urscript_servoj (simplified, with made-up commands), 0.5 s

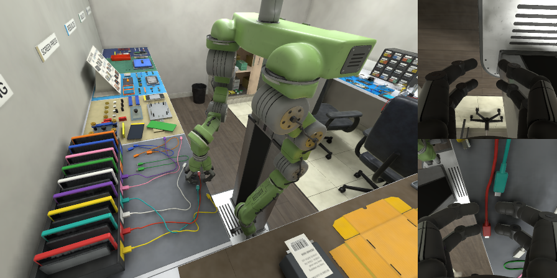R joints -55 -45 78 76 57 -145 122, 250 39 821, -1 -4 -100, 99 -16 0, 20, tips 18 -18 131, 18 18 131, -18 18 131, -18 -18 131. L joints 0 -51 34 54 164 60 -106, 18 198 462, -27 0 -96, 0 -100 0, 30, tips 18 23 147, 18 -23 147, -18 -23 147, -18 23 147. Torso joints 663. Base. Camera 424 553 1495, -29 -72 -63, -94 34 4
right: servoj([-0.9614, -0.7934, 1.3590, 1.3336, 0.9871, -2.5268, 2.1229])
right: rq_move(214)
right: set_thumb([0.018, -0.018, 0.131])
right: set_index([0.018, 0.018, 0.131])
right: set_middle([-0.018, 0.018, 0.131])
right: set_ring([-0.018, -0.018, 0.131])
left: servoj([0.0027, -0.8942, 0.5897, 0.9367, 2.8576, 1.0539, -1.8536])
left: rq_move(194)
left: set_thumb([0.018, 0.023, 0.147])
left: set_index([0.018, -0.023, 0.147])
left: set_middle([-0.018, -0.023, 0.147])
left: set_ring([-0.018, 0.023, 0.147])
set_torso([0.663])
set_base([0.000, 0.000, 0.0000])

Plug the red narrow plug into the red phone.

right: servoj([-0.9623, -0.7900, 1.3485, 1.3381, 0.9783, -2.5160, 2.1158])
right: rq_move(233)
right: set_thumb([0.018, -0.014, 0.130])
right: set_index([0.018, 0.013, 0.130])
right: set_middle([-0.018, 0.013, 0.131])
right: set_ring([-0.018, -0.013, 0.131])
left: set_thumb([0.018, 0.023, 0.146])
set_base([0.000, 0.000, -0.0001])
